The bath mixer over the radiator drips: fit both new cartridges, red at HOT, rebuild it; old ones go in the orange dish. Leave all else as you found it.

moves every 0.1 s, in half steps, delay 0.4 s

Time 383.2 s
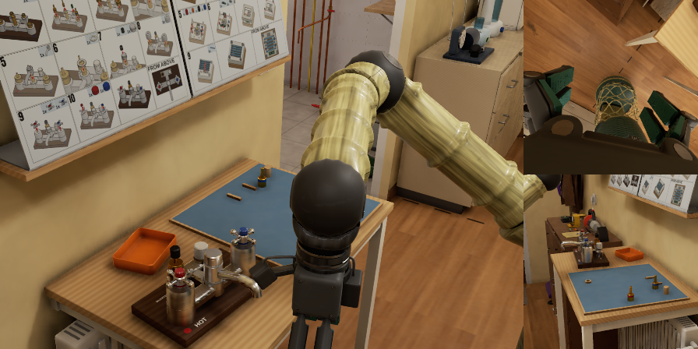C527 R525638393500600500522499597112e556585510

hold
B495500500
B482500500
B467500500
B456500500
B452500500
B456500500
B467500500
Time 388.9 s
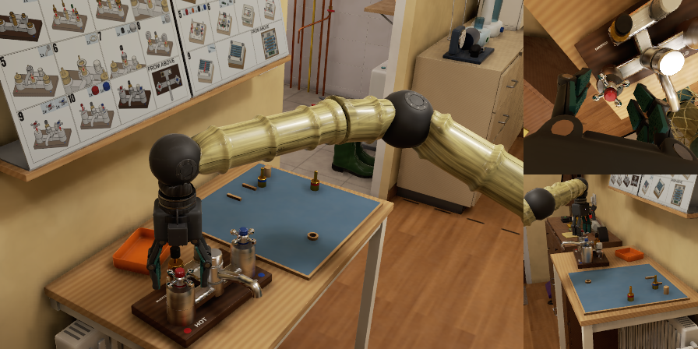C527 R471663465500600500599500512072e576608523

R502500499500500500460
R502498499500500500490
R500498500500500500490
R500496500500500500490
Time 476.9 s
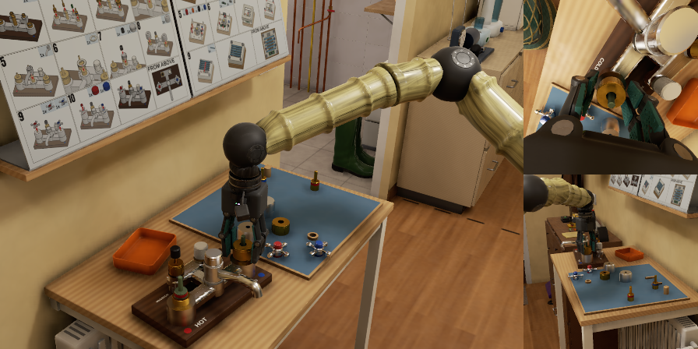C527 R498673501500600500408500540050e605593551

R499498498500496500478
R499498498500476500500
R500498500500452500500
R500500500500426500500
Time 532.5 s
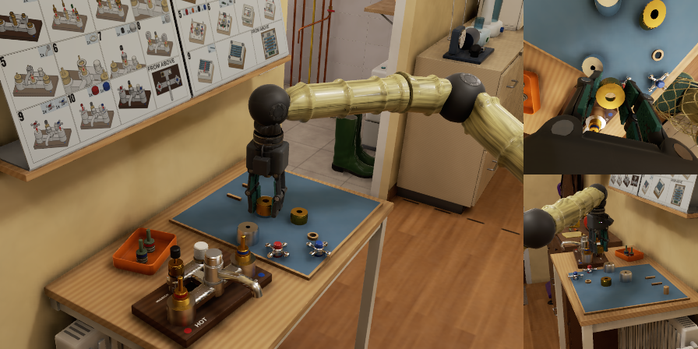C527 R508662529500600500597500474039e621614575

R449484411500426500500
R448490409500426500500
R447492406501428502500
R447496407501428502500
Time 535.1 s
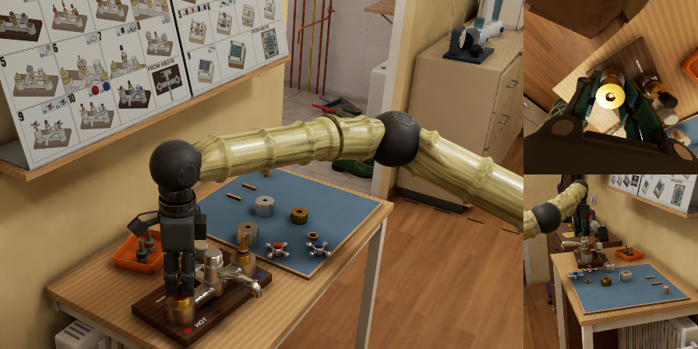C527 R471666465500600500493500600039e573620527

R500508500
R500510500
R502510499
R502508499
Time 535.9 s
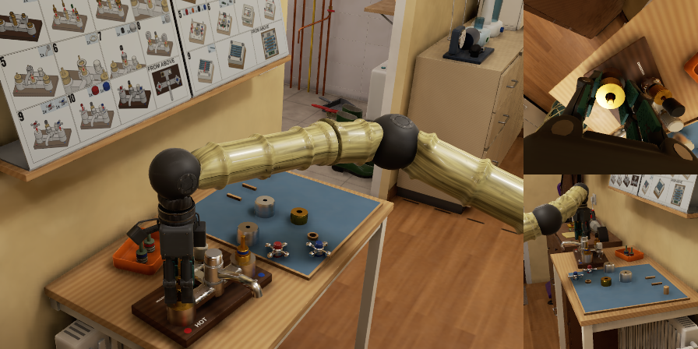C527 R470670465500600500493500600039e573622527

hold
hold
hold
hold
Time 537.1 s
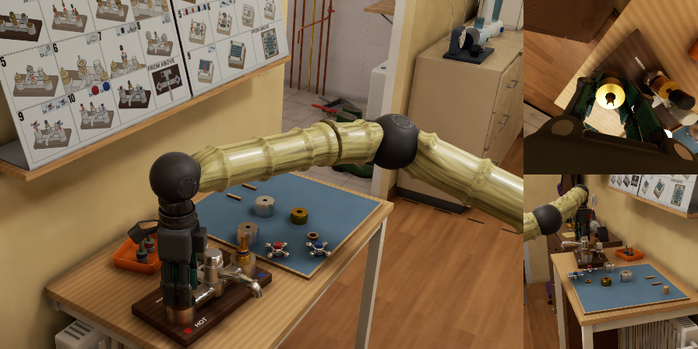C527 R470672465500600500518500598039e573622527

R499500498500604500500
R499500498500604500500
R499500498500602500500
R499500498500604500500
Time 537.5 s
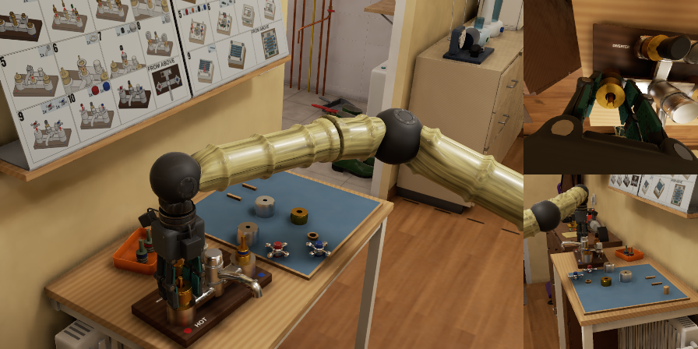C527 R470672465500600500582500558039e574619527

R498500496500604500500
R498500496498606501500
R498500496498604501500
R497500497500604500500
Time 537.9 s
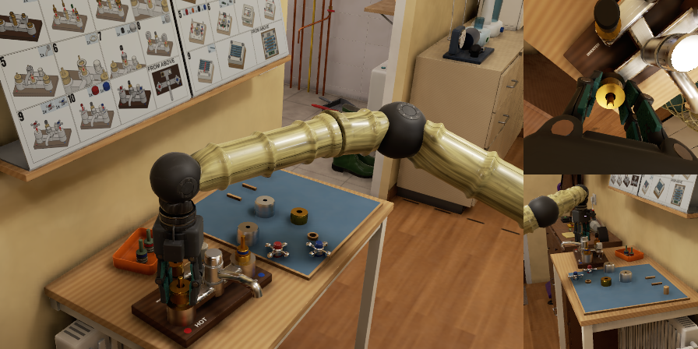C527 R471672465500600500599500483039e575615525

R497500499500604500500
R497500499498604501500
R497500499498604501500
R497500499500604500500
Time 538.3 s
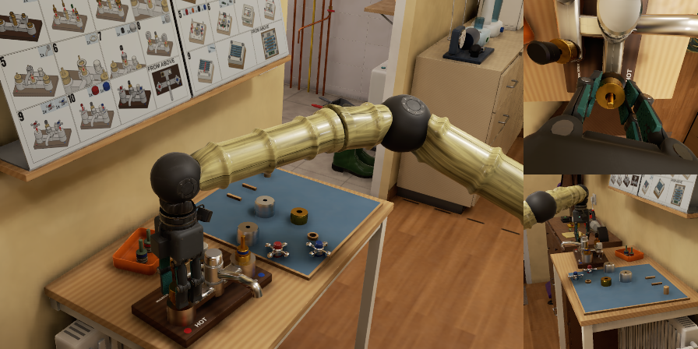C527 R471672465500600500557500418039e576611524

R497500499500604500500
R497500499499604503500
R497500499501604502500
R497500499500604500500
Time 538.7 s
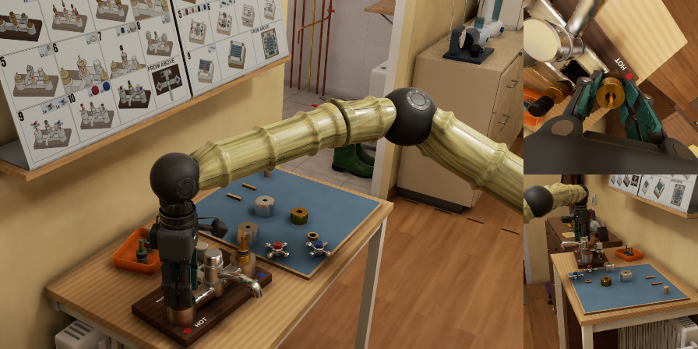C527 R471672465500600500481500402039e577606521

R497500499498604501500
R497500499501604502500
R499500498501604502500e508466470
R499500498501604502500
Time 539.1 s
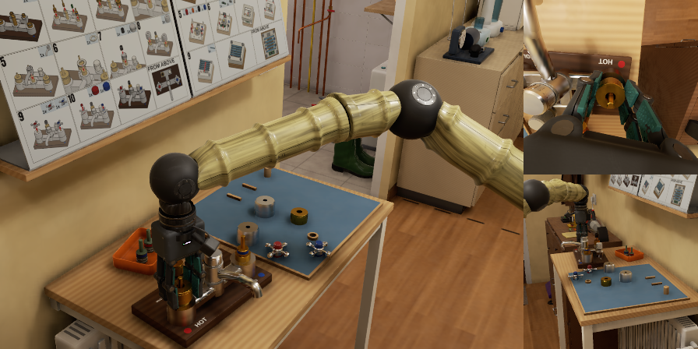C527 R471672465501600500417501444039e578600517

R499500498500596500500
R499500498500560500500
R499500498501522502500
hold
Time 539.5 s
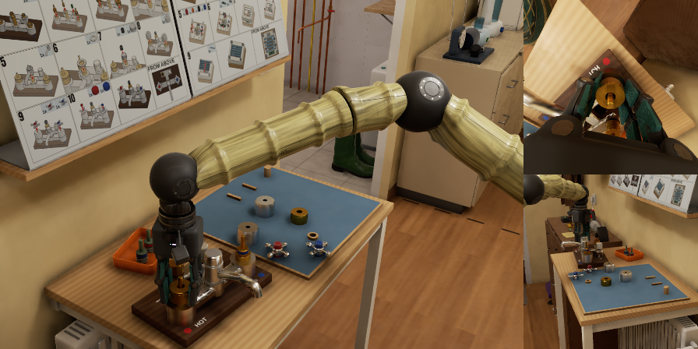C527 R470672465500600500402500520039e579595512

hold
R499500498500476500510
R499498498501448502500
R499498498501422502500
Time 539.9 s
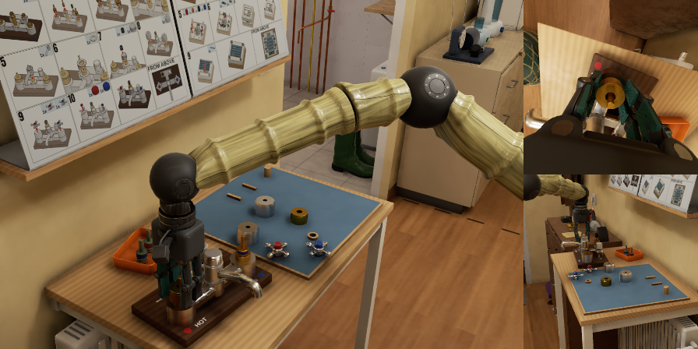C527 R470672465500600500416500554039e580591509

R499498498500404500500
R500498500501398502500
R500500500501394502500
R500500500500396500500
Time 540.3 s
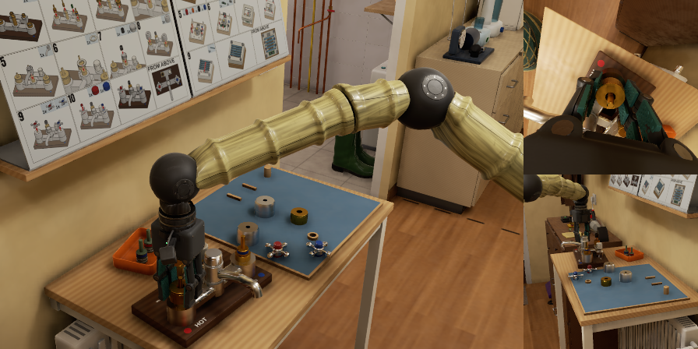C527 R470672465500600500405500531039e580592510

R500502500500396500500
R500500500500396500500
R502500499500396500500
R500500500500396500500
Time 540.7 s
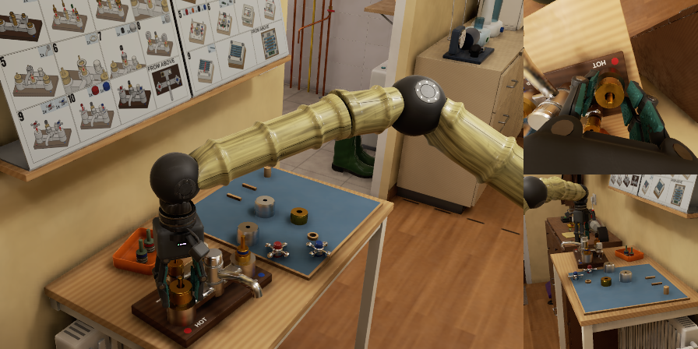C527 R470672465500600500411500455050e578598515

R500502500500396500500
R500500500500396500500
R500498500500396500500
R500500500500396500500
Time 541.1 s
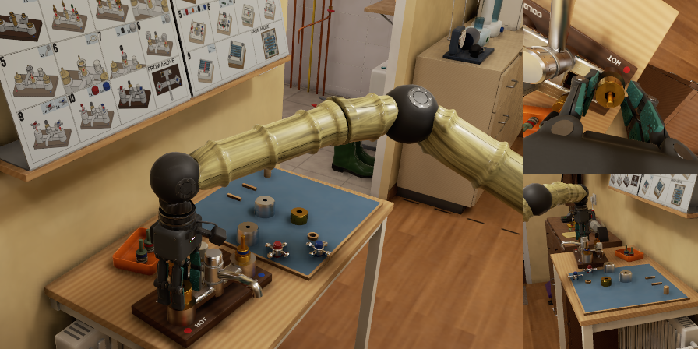C527 R470672465500600500469500405050e577604520

R500500500501396502500
R502500499503396501500
R501500497502396499500
R499500498500396500500
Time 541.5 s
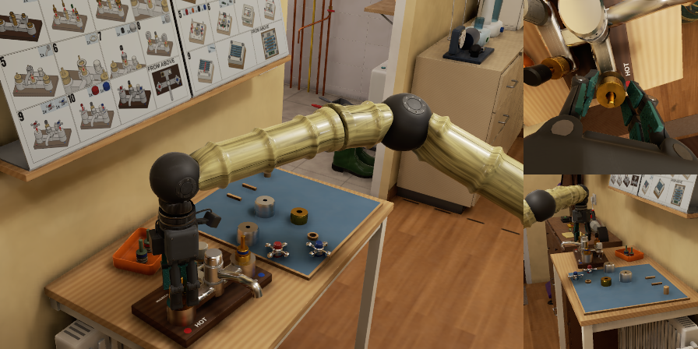C527 R470672465500600500546500411050e576609523

R500502500500396500500
R500500500500396500500
R501498497500396500500
R500500500502398499500
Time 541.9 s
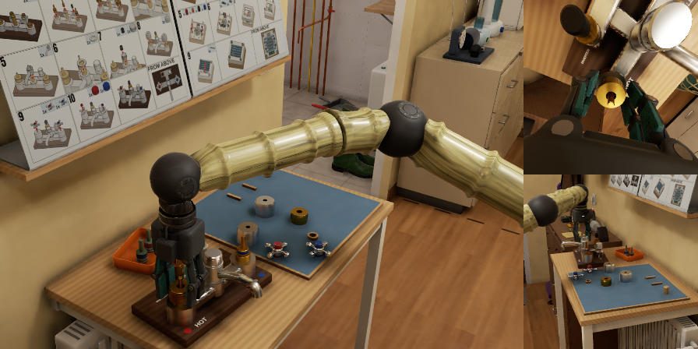C527 R470672465500600500595500470050e575614525

R501500502502398499500
R500500500500396500500
R500500500500396500500
R502500499500396500500
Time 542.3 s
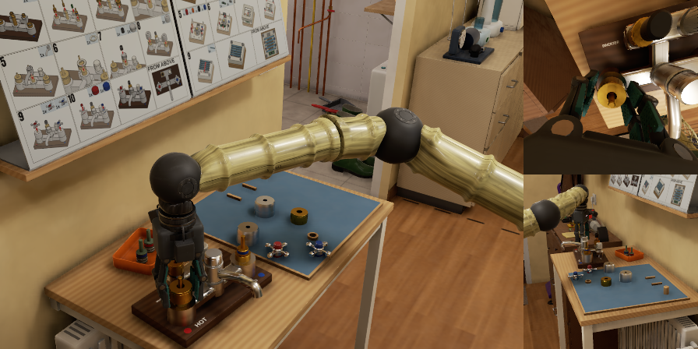C527 R470672465500600500588500547050e574618526

R501500497500404500500
R499500498500440500500
R500500500500478500500
hold
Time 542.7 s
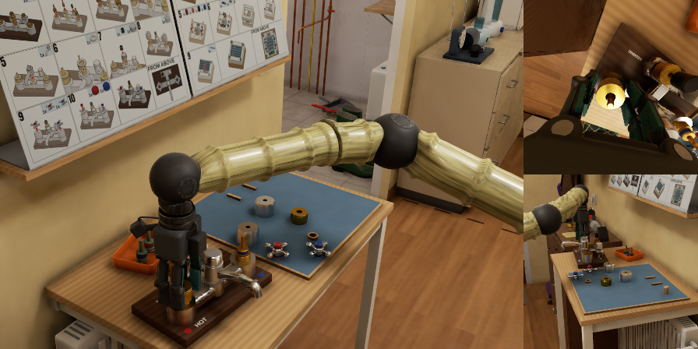C527 R470672465500600500529500596050e573622527

hold
R499500498500524500478
R499502498500550500500
R501500497500576500500
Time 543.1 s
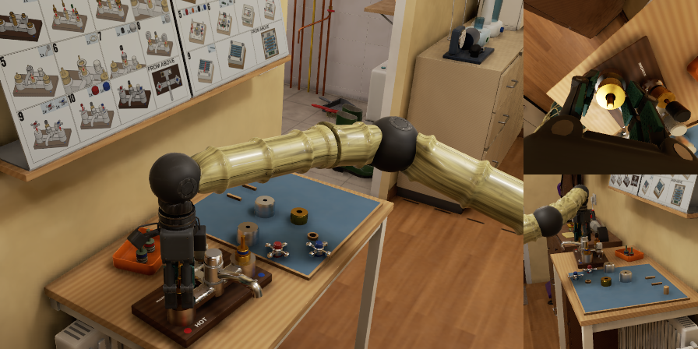C527 R470672465500600500492500600050e573624528

R502500499500594500500
R501500497500602500500
R501500497500606500500
R501500497500604500500
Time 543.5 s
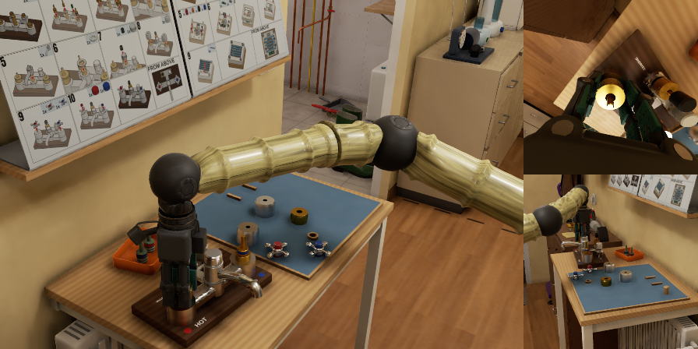C527 R470672465500600500518500598040e573623528

R501500497500604500500
R501500497500604500500
R499500498500604500500
R498500496500604500500
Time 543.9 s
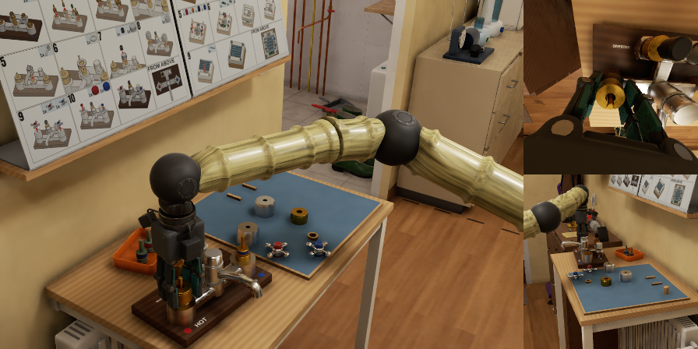C527 R470672465500600500582500558039e574620527

R498500496498604501500
R498500496498604501500
R498500496500604500500
R497500497500604500500
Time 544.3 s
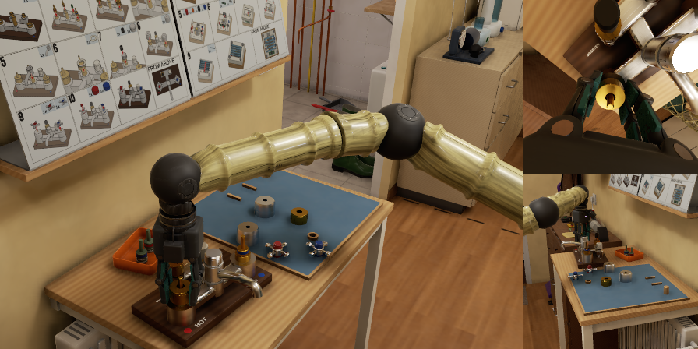C527 R471672465500600500598500483039e574616526

R497500497498604501500
R497500497498604501500
R497500497498604501500
R497500497498606501500
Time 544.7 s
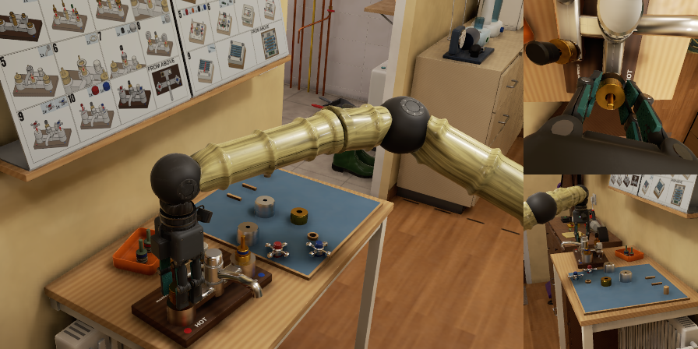C527 R471672465500600500557500418039e575611524

R497500497498604501500
R497500499499604503500
R497500499501604502500
R497500499498604501500e505468478
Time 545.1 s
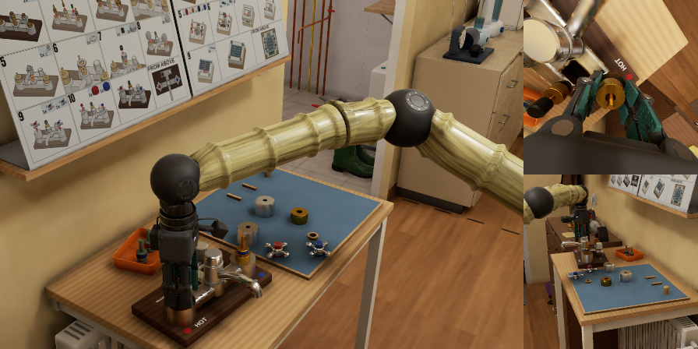C527 R471673465501600500482500402039e576607521

R497500499499604503500
R497500499501604502500
R497500499501604502500
R498500501501604502500
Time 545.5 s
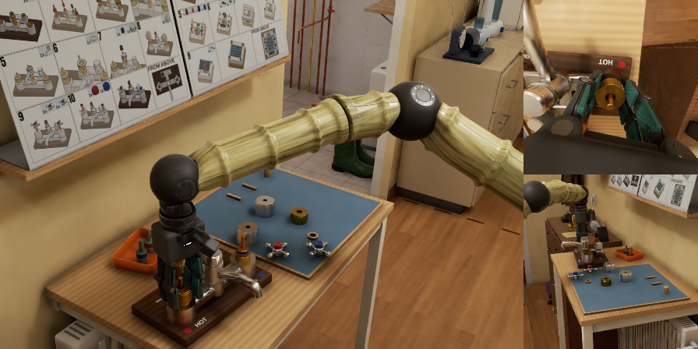C527 R471673465501600500417501444039e577601518

R498500501501598502500
R500500500501560502500
R500498500501520502500
hold
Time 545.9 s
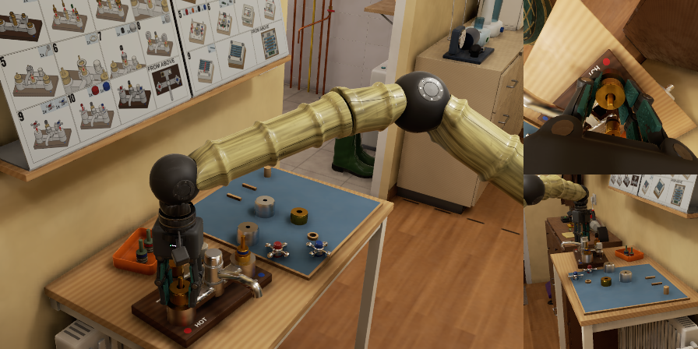C527 R470673465500600500402500520039e579595513

hold
R500498500501478502510
R500498500501450502500
R500496500501424502500
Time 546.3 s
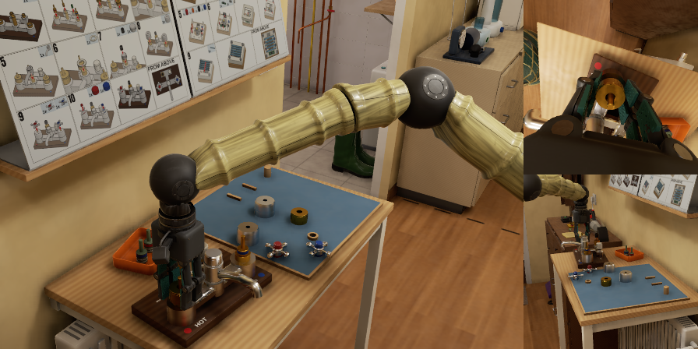C527 R470673465500600500416500554039e580591509

R500498500500406500500
R500502500500398500500
R500502500501396502500
R500500500501396502500
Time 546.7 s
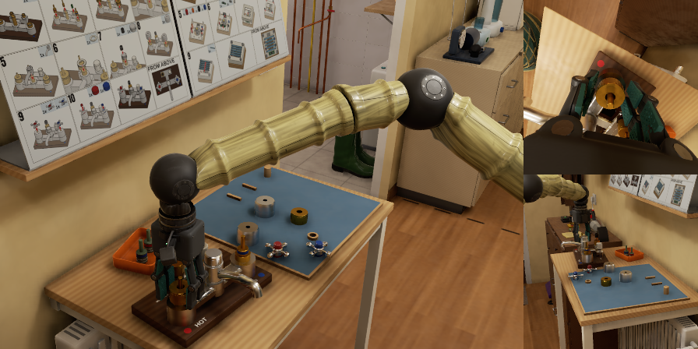C527 R470672465500600500405500531049e579593511

R502498499502396499500
R499500498502396499500
R499502498500396500500
R500500500500396500500
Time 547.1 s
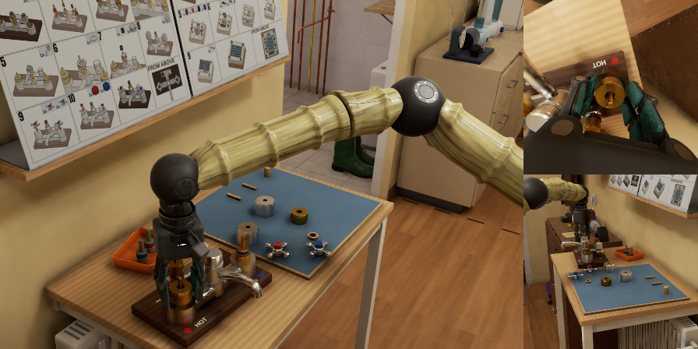C527 R470672465500600500410500455049e578598516

R503500501500396500500
R500500500500396500500
R500500500500396500500
R500500500500396500500
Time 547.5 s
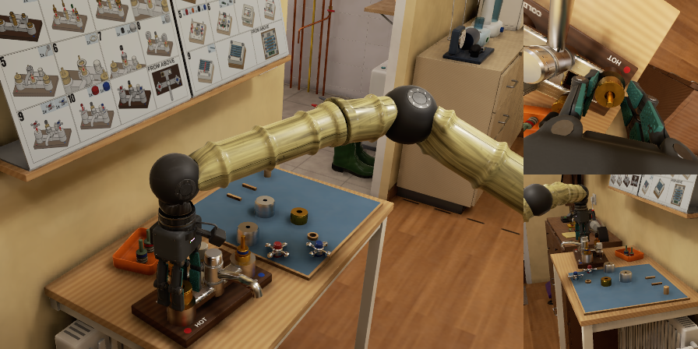C527 R470672465500600500469500405050e577604520

R499500498500398500500
R501500497502396499500
R501500497502396499500
R500500500500396500500
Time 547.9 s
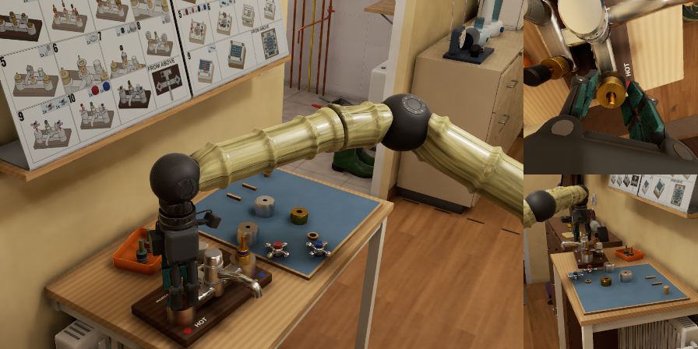C527 R470672465500600500546500411049e576610523

R500502500500396500500
R500500500500398500500
R502500499500398500500
R500500500500396500500
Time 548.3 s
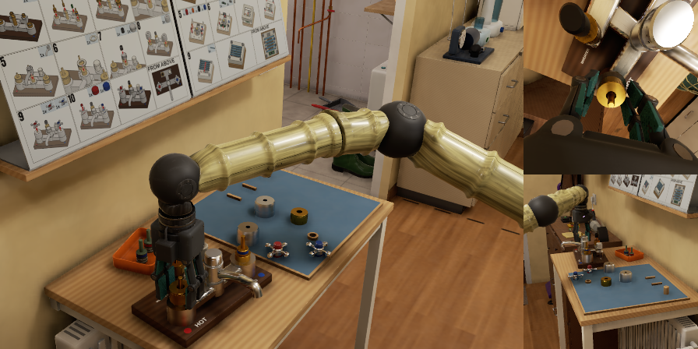C527 R470672465500600500596500470049e575614525

R500500500500396500500
R500500500500396500500
R500500500500396500500
R500500500501396502500
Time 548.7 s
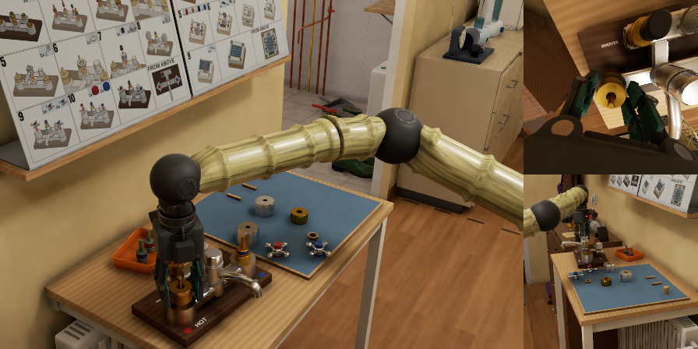C527 R470673465500600500588500547049e574619526

R499498498501404502500
R501498497502440499500
hold
R500500500500498500500
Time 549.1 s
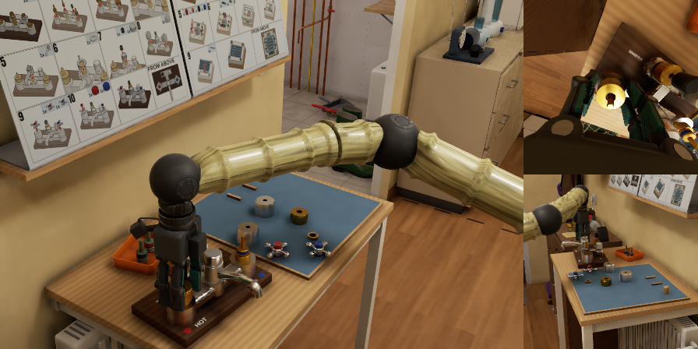C527 R470673465500600500528500596049e573622527

R501500502
R500500500500504500478
R501502497500524500500
R502502499500548500500
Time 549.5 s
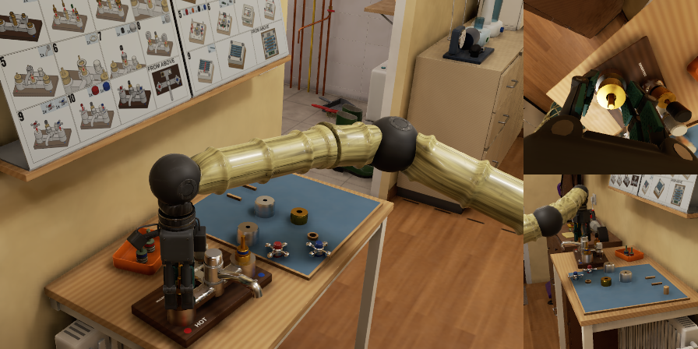C527 R470672465500600500492500600050e573624527

R502500499500574500500
R502500499500594500500
R502500499498604501500
R501500497498606501500
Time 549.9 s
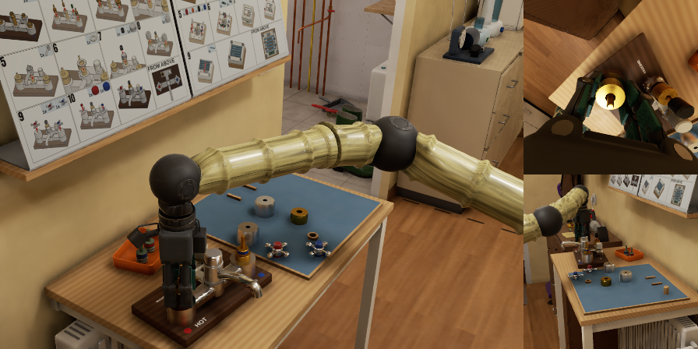C527 R470673465500600500505500600040e573624528

R501500497498604501500
R501500497498604501500
R499500498498604501500
R499500498498604501500
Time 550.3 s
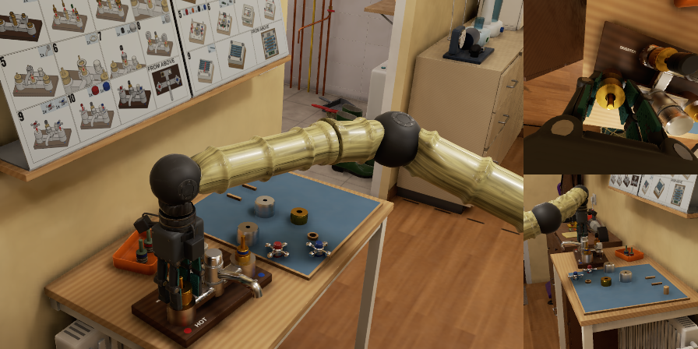C527 R470673465500600500569500573039e573621527

R499500498498604501500
R499500498498604501500
R498500496501604502500
R498500496501604502500
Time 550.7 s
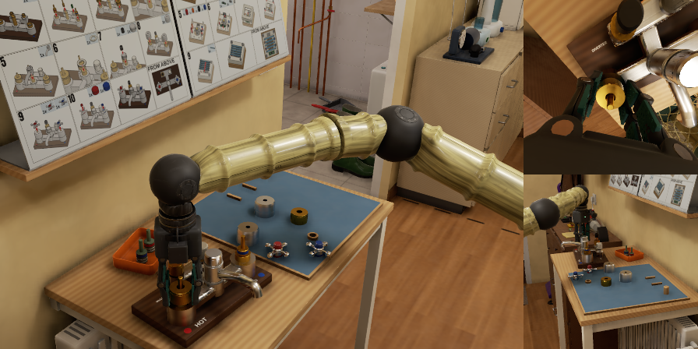C527 R470673465500600500600500502039e574617526

R497500497499604503500
R497500497501604502500
R497500499501604502500
R497500499501602502500
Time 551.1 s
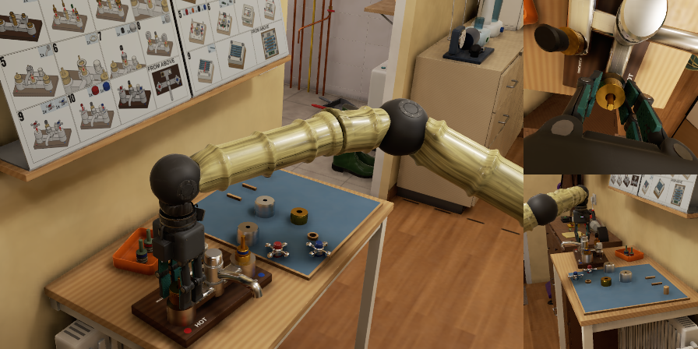C527 R471673465501600500572500430039e575613524

R497500499501604502500
R497500499501604502500
R497500499501604502500
R497500499500604500500
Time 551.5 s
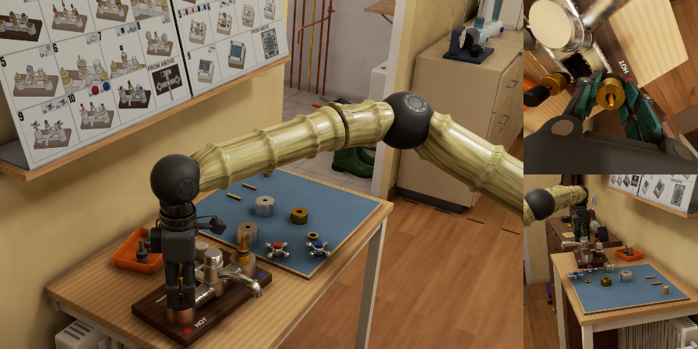C527 R471673465501600500501500400039e576608522

R497500499500604500500
R497500499501604502500
R497500499501604502500
R498500501500604500500
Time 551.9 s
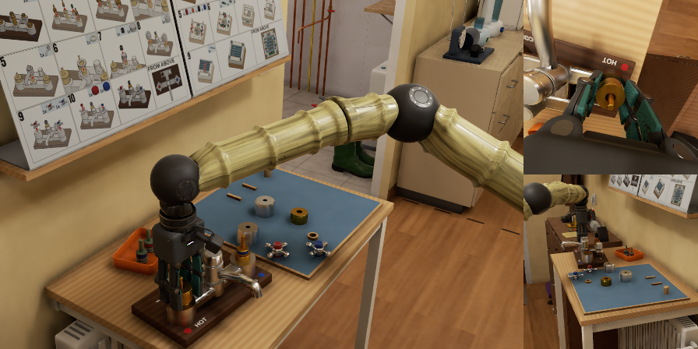C527 R471673465500600500430500429039e577603519

R498500501500604500500e508466470
R498500501500596500500
R500498500500560500500
R500498500500520500500
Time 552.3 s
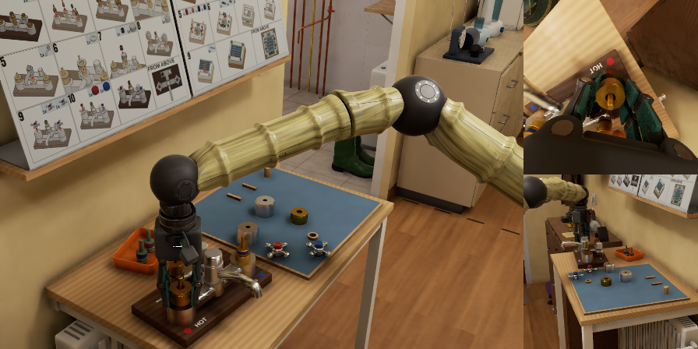C527 R470673465500600500400500500039e578598515

R500498500500504500500
hold
hold
R500498500500476500510
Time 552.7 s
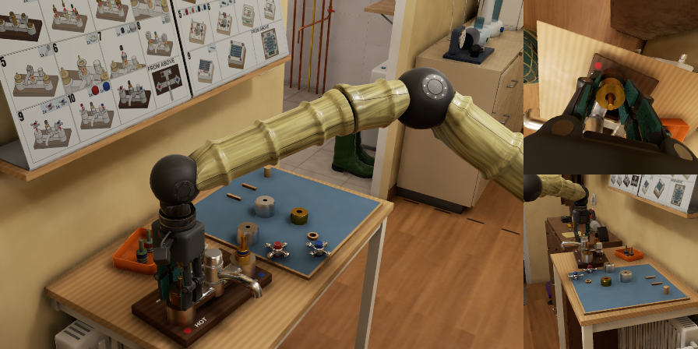C527 R470673465500600500415500553039e580592510

R500496500500450500500
R500498500501424502500
R500500500501406502500
R500502500502398499500
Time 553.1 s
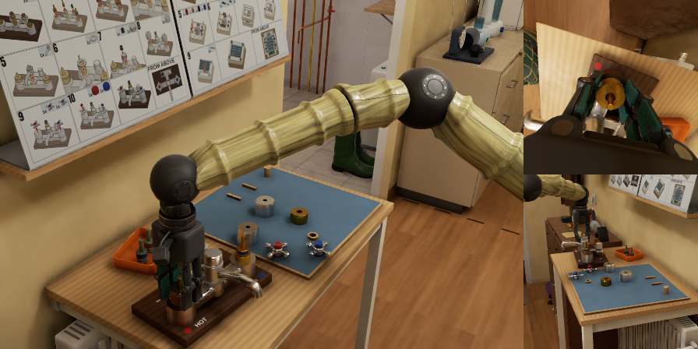C527 R470673465500600500415500552039e580592510

R500500500502398499500
R501500497500396500500
R502500499500396500500
R500502500500396500500
